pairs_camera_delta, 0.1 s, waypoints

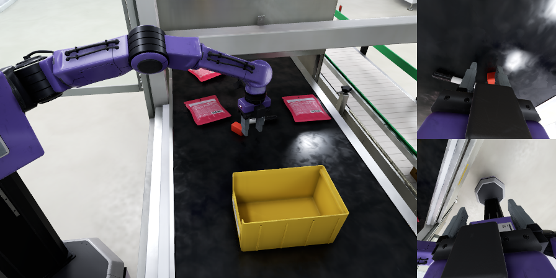R -354 37 417, 2 76 65, -63 52 -58, 94. L 148 -34 1013, 3 76 65, -92 27 -27, 44. Camera 675, -3 -76 -65

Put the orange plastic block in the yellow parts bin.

R: position x=-1 y=+0 z=+0 rotation rx=+0.0 ry=+0.0 rz=+0.0 | L: position x=-18 y=-31 z=-11 rotation rx=-0.8 ry=-8.0 rz=-6.8
